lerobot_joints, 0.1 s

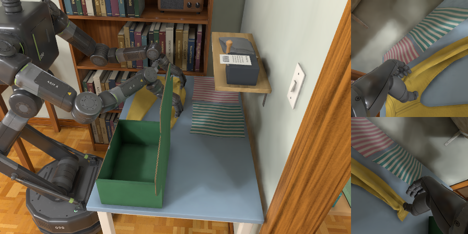R joints 58 11 -67 71 20 -73 64, 603 -35 824, 3 0 -100, 99 -12 3, 24, tips 15 27 125, 21 67 126, 4 66 125, -12 67 122, -28 69 110. L joints 36 17 -18 74 21 -64 6, 616 231 799, 3 -1 -100, -99 11 -3, 56, tips 15 -11 124, 21 -82 126, 4 -82 125, -12 -82 121, -28 -85 109. Torso joints 310. Base. Camera 605 -1078 1623, 1 78 -62, 100 0 1
{"right_j1.pos": 58.0, "right_j2.pos": 11.1, "right_j3.pos": -66.7, "right_j4.pos": 71.1, "right_j5.pos": 20.0, "right_j6.pos": -73.1, "right_j7.pos": 63.6, "right_grip.pos": 25, "right_thumb_x.pos": 14.5, "right_thumb_y.pos": 27.1, "right_thumb_z.pos": 124.6, "right_index_x.pos": 21.1, "right_index_y.pos": 66.7, "right_index_z.pos": 125.6, "right_middle_x.pos": 4.0, "right_middle_y.pos": 66.3, "right_middle_z.pos": 125.0, "right_ring_x.pos": -12.4, "right_ring_y.pos": 67.2, "right_ring_z.pos": 121.9, "right_little_x.pos": -27.6, "right_little_y.pos": 69.5, "right_little_z.pos": 109.7, "left_j1.pos": 36.1, "left_j2.pos": 16.9, "left_j3.pos": -17.9, "left_j4.pos": 74.0, "left_j5.pos": 20.7, "left_j6.pos": -64.4, "left_j7.pos": 6.2, "left_grip.pos": 58, "left_thumb_x.pos": 15.1, "left_thumb_y.pos": -11.1, "left_thumb_z.pos": 124.4, "left_index_x.pos": 21.1, "left_index_y.pos": -81.8, "left_index_z.pos": 125.6, "left_middle_x.pos": 4.2, "left_middle_y.pos": -82.2, "left_middle_z.pos": 125.5, "left_ring_x.pos": -12.2, "left_ring_y.pos": -82.3, "left_ring_z.pos": 121.5, "left_little_x.pos": -27.7, "left_little_y.pos": -84.8, "left_little_z.pos": 109.1, "t1.pos": 309.7, "forward.pos": 0.0, "left.pos": 0.0, "turn_left.pos": 0.0}

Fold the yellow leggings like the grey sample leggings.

{"right_j1.pos": 58.0, "right_j2.pos": 11.1, "right_j3.pos": -66.7, "right_j4.pos": 71.1, "right_j5.pos": 20.0, "right_j6.pos": -73.1, "right_j7.pos": 63.6, "right_grip.pos": 26, "right_thumb_x.pos": 14.6, "right_thumb_y.pos": 26.7, "right_thumb_z.pos": 124.7, "right_index_x.pos": 21.2, "right_index_y.pos": 66.5, "right_index_z.pos": 125.4, "right_middle_x.pos": 4.0, "right_middle_y.pos": 66.5, "right_middle_z.pos": 125.0, "right_ring_x.pos": -12.4, "right_ring_y.pos": 67.3, "right_ring_z.pos": 121.9, "right_little_x.pos": -27.6, "right_little_y.pos": 69.7, "right_little_z.pos": 109.7, "left_j1.pos": 35.5, "left_j2.pos": 16.6, "left_j3.pos": -18.0, "left_j4.pos": 72.9, "left_j5.pos": 20.4, "left_j6.pos": -62.8, "left_j7.pos": 6.0, "left_grip.pos": 58, "left_thumb_x.pos": 15.1, "left_thumb_y.pos": -11.1, "left_thumb_z.pos": 124.4, "left_index_x.pos": 21.0, "left_index_y.pos": -82.0, "left_index_z.pos": 125.6, "left_middle_x.pos": 4.3, "left_middle_y.pos": -82.2, "left_middle_z.pos": 125.4, "left_ring_x.pos": -12.2, "left_ring_y.pos": -81.9, "left_ring_z.pos": 121.4, "left_little_x.pos": -27.5, "left_little_y.pos": -85.3, "left_little_z.pos": 109.0, "t1.pos": 309.7, "forward.pos": 0.0, "left.pos": 0.0, "turn_left.pos": 0.0}
